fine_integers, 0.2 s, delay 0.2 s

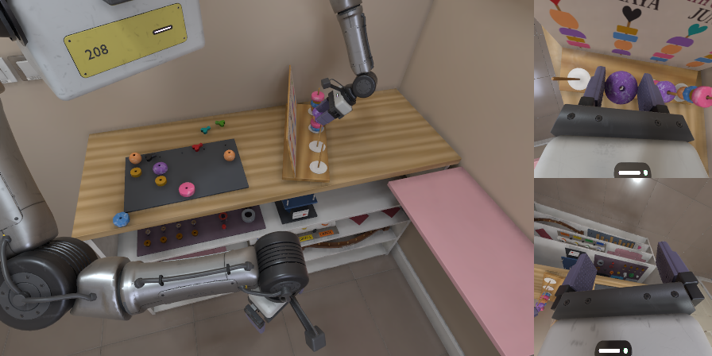R 506 -43 1082, 0 0 -100, 0 -100 0, 94. L 146 540 1017, -49 -45 -74, -68 74 0, 51. Base. Camera 630 -195 1679, -46 45 -76, 69 73 1
50642,-4254,108156,31415,12,9,9400,14556,53952,101652,8821,-22679,3418,5074,0,0,0

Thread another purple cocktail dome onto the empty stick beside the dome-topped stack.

50639,-4273,108136,31416,11,8,9400,14599,53972,98930,8815,-22678,3404,4816,-8,-12,0
